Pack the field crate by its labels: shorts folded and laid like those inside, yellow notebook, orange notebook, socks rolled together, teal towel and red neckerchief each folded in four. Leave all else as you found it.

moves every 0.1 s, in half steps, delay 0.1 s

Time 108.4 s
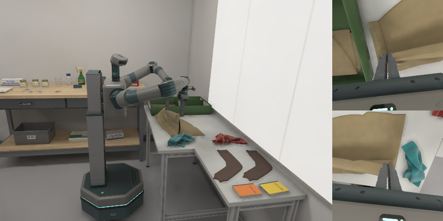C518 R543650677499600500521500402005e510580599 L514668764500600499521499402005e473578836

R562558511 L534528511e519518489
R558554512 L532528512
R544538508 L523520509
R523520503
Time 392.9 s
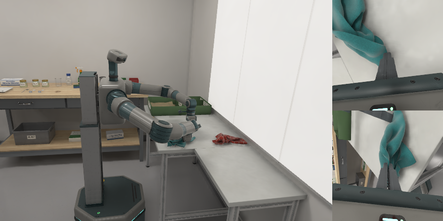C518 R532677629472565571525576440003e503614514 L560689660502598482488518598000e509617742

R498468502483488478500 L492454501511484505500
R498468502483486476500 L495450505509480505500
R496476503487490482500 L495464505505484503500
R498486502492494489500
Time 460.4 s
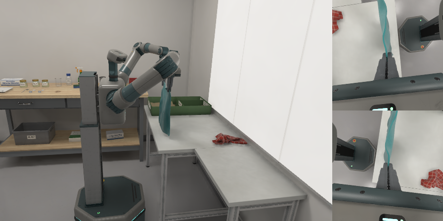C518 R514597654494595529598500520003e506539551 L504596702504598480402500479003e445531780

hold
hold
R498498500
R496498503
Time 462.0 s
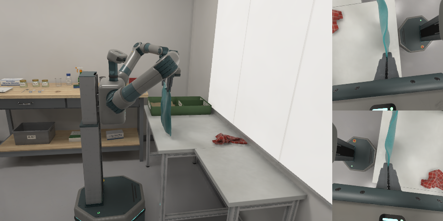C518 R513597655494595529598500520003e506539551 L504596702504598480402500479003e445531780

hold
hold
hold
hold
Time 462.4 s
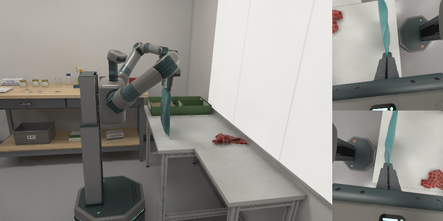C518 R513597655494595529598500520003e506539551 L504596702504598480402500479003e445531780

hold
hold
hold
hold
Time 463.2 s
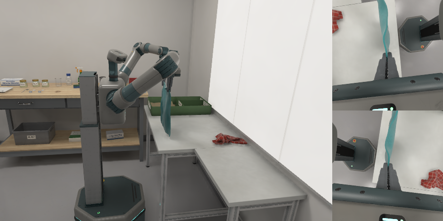C518 R513597655494595529598500520003e506539551 L504596702504598480402500479003e445531780

hold
hold
hold
hold
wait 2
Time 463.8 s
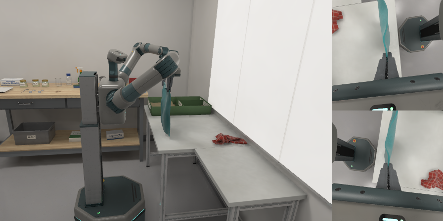C518 R513597655494595529598500520003e506539551 L504596702504598480402500479003e445531780

hold
hold
hold
hold
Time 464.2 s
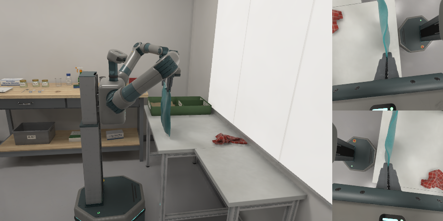C518 R513597655494595529598500520003e506539551 L504596702504598480402500479003e445531780

hold
R516502516499500496500 L515502520502502498500
R533504536499500494500 L532504540501502496500e504514512
R547508550501502492500 L546508556501500494500
R552510557501502492500e522496555 L551508561501500492500
R552510555501502492500e520496556 L551508561503500492500
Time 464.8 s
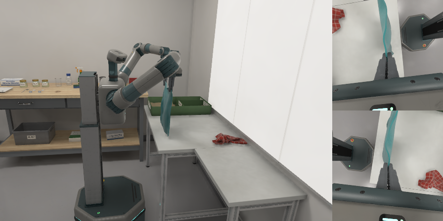C518 R518597659496596529598498520003e508539556 L508597707506598480402502480003e446533782

R552508553501500490500 L549508558503500492500
R551514545501500490500 L547516550503500492500
R550524537503500490500 L548524542503500492500
R549530532503502492500 L547530536503500492500e516520510
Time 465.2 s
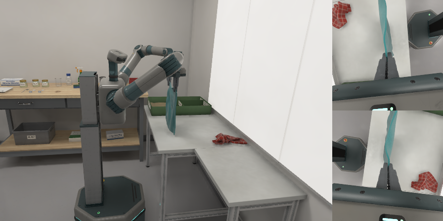C518 R527599668500596529598494520003e511538565 L517599717510598481402506480003e446537785

R549532530503502492500 L547532532503500492500e517518508
R548532528503502492500 L547532530503500490500e515518508
R548534528503500490500 L547532530503500490500e519522507
R550536525503500490500 L550538527503502492500e525524505
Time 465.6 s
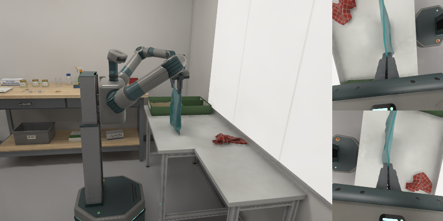C518 R536605673504595529597489520003e515541570 L525604722514597482403511479003e448541787

R553542521503500492500 L553542521503502492500e531524502
R557546516503502492500 L557546516503500492500e534524499
R559548514503502492500 L559548514503500492500e536524497
R557548514503502492500 L559548514503500492500e536524497
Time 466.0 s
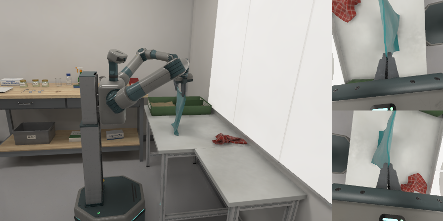C518 R545612677509595530597485520003e519545574 L534612727518597483403515480003e453544788

R559546514503500492500 L557546514501500492500e536526497
R559546514501500492500 L557546516501500492500e536526497
R559546514501500492500 L557546514501500490500
R557548514503500492500 L557548514503500490500
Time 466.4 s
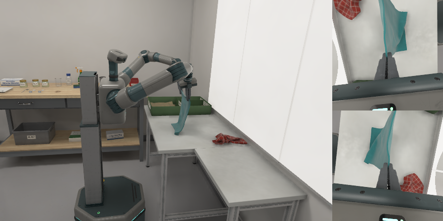C518 R555620680512594531596481520003e523550577 L544620729522596484404519480003e458548787

R557548514503500492500e519532524 L557548514503500492500
R557548514503500490500 L559546514503500492500
R559546514503502490500 L559546516503500492500
R559546514 L557546516503500490500e537528491
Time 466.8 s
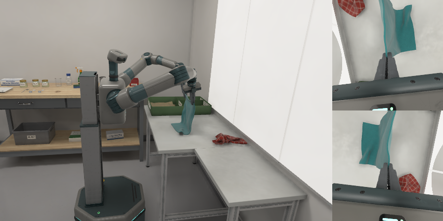C518 R564628682516593532595477520003e526555580 L554628732526595485405523480003e464553786

R559546516503500492500 L557548516e537528489
R557546514503500492500 L557548514503500492500
R557548514503500490500 L559546514503500492500
R559546514 L557546514503500490500
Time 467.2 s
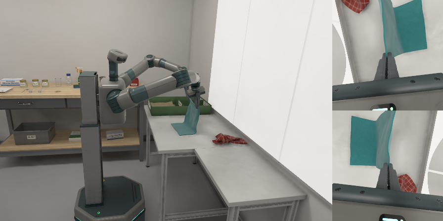C518 R574637685520592533594473519003e529561584 L564636734530594485406527481003e470558784

R557548514501500492500 L557546514501500490500
R559546514503500492500e517542532 L557546514501500490500
R554544513503500490500 L555544515501500492500e538536483
R540530509 L538530511e528524486
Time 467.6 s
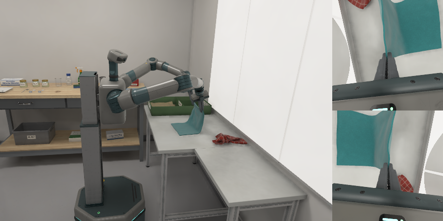C518 R584645687523591533593469519003e532568589 L574645737534593486407531481003e476564783

L521514505
hold
L498498498502500498500
hold
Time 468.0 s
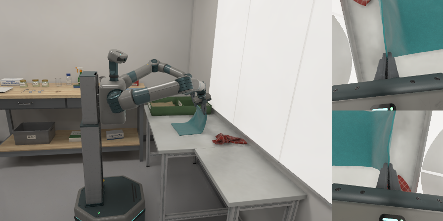C518 R590649689526590534592466519003e533570591 L579649738536592486408533481003e479566781

L498498498502500498500
hold
hold
hold
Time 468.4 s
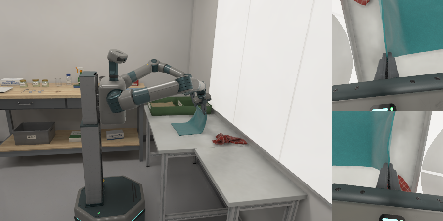C518 R590649689526590534592466519003e533570591 L579649738536592487408534481003e478566781

hold
hold
L498496498
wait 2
R475502493501500494500 L475502491501500494500
R452508487502500488500 L452506487503500490500e469512535
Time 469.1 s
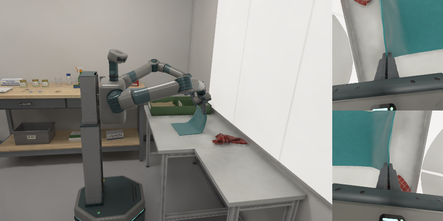C518 R589649689526590534592466519003e533570591 L579649738537592487408534481003e478566781

R431512481504500483500 L431510481502500486500
R424510478504500483500 L425510480502500484500e451520551
R423512481504500485500 L425512480502500484500e452520547
R426516478504500485500 L427514480504500483500e457522542
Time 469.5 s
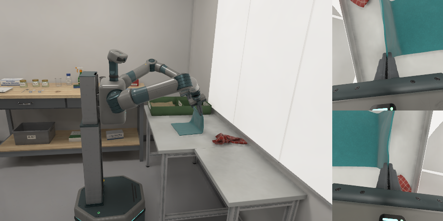C518 R581651687534587535589458518003e531565586 L570650736543590488410540481003e471567788

R428526480504500485500 L431522481504500483500e463522536
R431534481504500485500 L433530483504502485500
R433540481502500486500 L433540483504502485500
R435542483502500486500 L435542485504502485500
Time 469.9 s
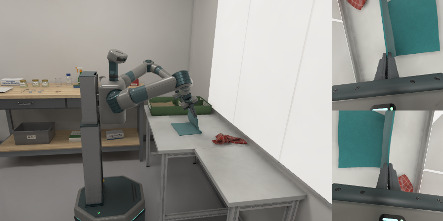C518 R569655684541583537585451517003e529562582 L558654734551585490415549482003e464570795

R437544483504500483500 L435544485502500484500
R437544483504502483500 L437544485502500484500
R441546484504502485500 L441546486502500486500
R448548487502500488500 L448548487504502487500
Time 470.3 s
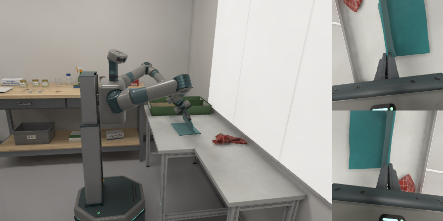C518 R558662681548579538581443516003e532568581 L548662732558581491419557483003e459577800

R452552489503500490500 L452552489503502490500
R456554488503500490500e519560518 L454552488503500490500e497554510
R454554488503500490500 L454554488503500490500
R456552488503500490500 L456552488503500490500
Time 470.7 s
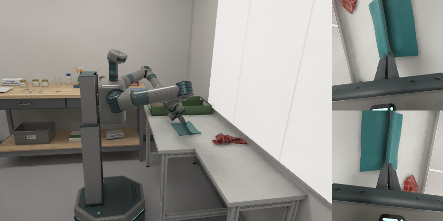C518 R550671679553575539577438515003e535577582 L540670730563577492423562485003e458586804

R460548489503502492500 L462548489503500492500
R469544492501502492500 L468542490501500492500
R475540493501500492500 L473540492501500494500
R477536495501500494500 L477536493501500494500
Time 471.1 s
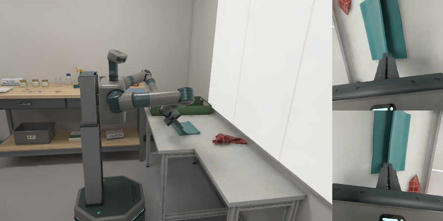C518 R543679678557572540574434514003e537587586 L533679728567574493426566486003e458596805

R483526494501500496500 L483526496
hold
hold
hold
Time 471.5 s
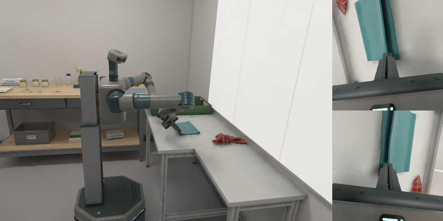C518 R541684678559570540572432514003e538594588 L530684728569572493428568486003e457601806

hold
hold
hold
R502498498
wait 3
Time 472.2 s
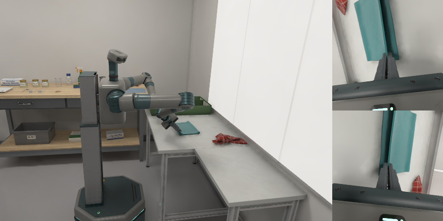C518 R541685678559570540572432514003e538594587 L530684728569572493428568486003e457602806

R498504498 L498502498
R496506501500500500515e501504506 L496506501500500500515
R496502501e499502508 L496502501
R496494501e499494506 L496494499
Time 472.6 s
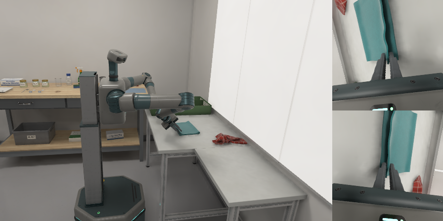C518 R541685678559570540572432514018e538595588 L530685728569572493428568486018e457602806

R486488498e499494506 L487488496
R475486493e499498506 L477486491
R464486491e499498510 L466486491
R462486489 L462484491
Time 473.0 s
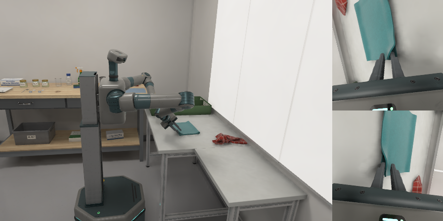C518 R538684677559570540572432514018e538594589 L528684728569572493428568486018e456602806

R470482488497500508500 L467480497499500510500
R482476484495500521500 L476476503497500521500
R490472483494500529500 L485470506494500529500e482450504
R494466483495500533500 L489466508492500531500e480448503
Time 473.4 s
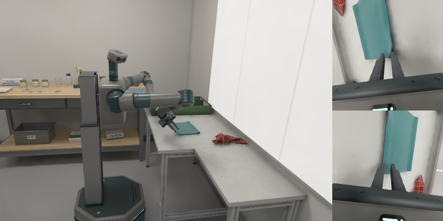C518 R534681676554575539576437515018e538591588 L523681728564576492424563485018e454599807

R500454484493500535500 L495452509493500533500
R508436487493500537500 L504436512493500537500
R514422488493500539500e461386455 L510422513491500540500
R517418490493500539500 L512418512491500540500
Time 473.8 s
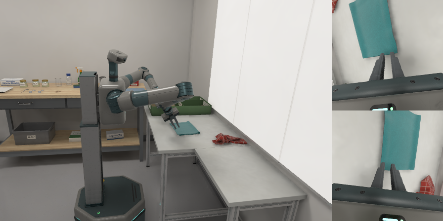C518 R534674673538585535587454517018e534577580 L523673730548587489413546483018e451588807

R517416492493500539500 L514416512491500540500
R517420492493500537500 L512420510491500538500
R511440494496500527500 L507442505494500527500
R504468497498500516500 L502468500
